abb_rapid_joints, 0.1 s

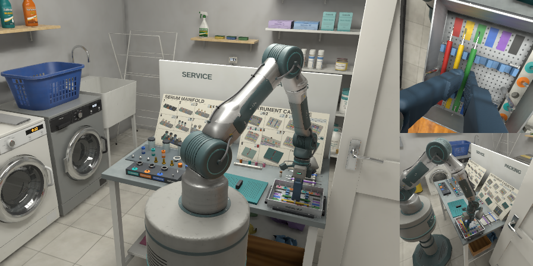R joints 4 44 113 -11 33 67, 484 -55 25, -17 -9 -98, 85 48 -19, 7. Torso joints 267. Base. Camera -596 -723 786, 59 71 -37, 77 -63 2
MoveAbsJ [3.6,44.2,112.6,-11.0,33.0,66.6], vmax, fine, tool0;
g_MoveTo 6.8;
Set_torso [267.1];
Set_base [0.0,0.0,0.0];

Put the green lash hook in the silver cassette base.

MoveAbsJ [3.7,44.7,112.8,-11.2,32.2,66.8], vmax, fine, tool0;
g_MoveTo 5.2;
Set_base [-0.1,0.0,0.0];
